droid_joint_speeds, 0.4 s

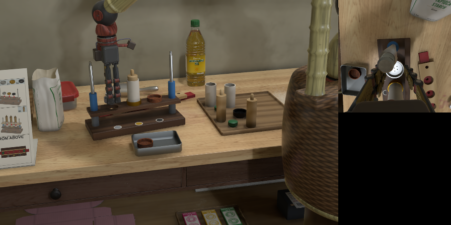R joints -36 56 20 51 0 53 -47, 655 459 132, -1 0 -100, 99 -12 -1, 49. Torso joints 329. Camera -885 1020 742, 82 -42 -39, -46 -89 -3

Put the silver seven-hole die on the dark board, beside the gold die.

[0.00, 0.01, 0.00, -0.01, 0.00, 0.00, 0.00, 0.70, 0.000]
